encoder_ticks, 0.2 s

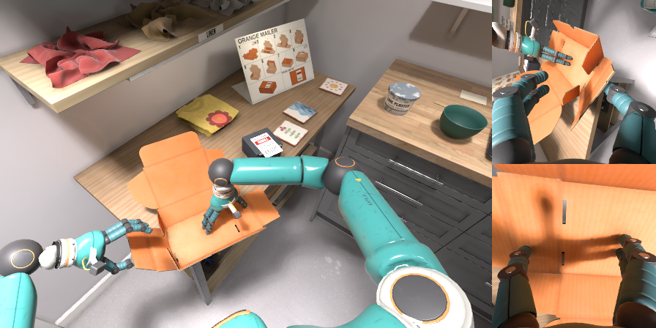R joints 74 47 -65 90 74 -85 -38, 503 -157 817, 1 0 -100, -9 100 0, 126, tips 0 -75 145, 12 74 146, -12 74 147. L joints 46 36 -12 93 91 -88 -33, 485 99 931, -3 -80 -60, -35 57 -74, 81, tips 0 52 145, 12 -46 147, -12 -46 147. Torso joints 466. Base. Camera 105 20 1582, 55 -35 -76, -52 -86 2
2893,2580,1303,3067,2895,1083,1615,126,0,-75,145,12,74,146,-12,74,147,2571,2461,1912,3107,3089,1051,1668,81,0,52,145,12,-46,147,-12,-46,147,466,0,0,2048

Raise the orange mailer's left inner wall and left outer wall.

2895,2573,1295,3061,2886,1079,1621,126,0,-75,146,12,72,148,-12,73,148,2637,2448,1858,3145,3035,1043,1691,52,0,29,144,12,-32,146,-12,-32,146,465,0,0,2048
